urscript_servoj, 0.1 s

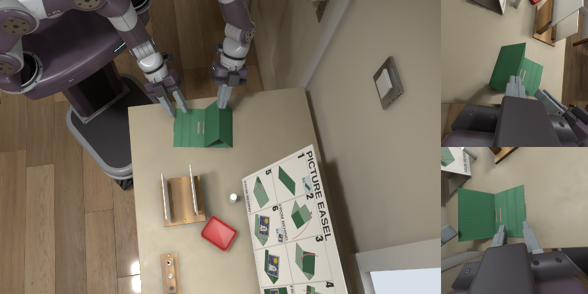R joints -62 37 30 104 78 -37 24, 361 101 37, 65 -4 -76, -53 -74 -41, 36. L joints 21 39 5 118 -104 -38 59, 454 198 96, 30 -53 -80, -55 -78 31, 0. Torso joints 667. Base. Camera 800 -161 1140, -22 24 -95, 67 74 3
servoj([-1.0888, 0.6424, 0.5178, 1.8072, 1.3527, -0.6495, 0.4252]) # right
rq_move(158) # right
servoj([0.3675, 0.6857, 0.0848, 2.0674, -1.8208, -0.6654, 1.0372]) # left
rq_move(255) # left
set_torso([0.667])
set_base([0.000, 0.000, 0.0000])

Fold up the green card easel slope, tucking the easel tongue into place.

servoj([-1.0872, 0.6708, 0.4667, 1.8079, 1.4494, -0.6328, 0.3261]) # right
rq_move(150) # right
servoj([0.3654, 0.6837, 0.0827, 2.0672, -1.8246, -0.6635, 1.0437]) # left
rq_move(241) # left
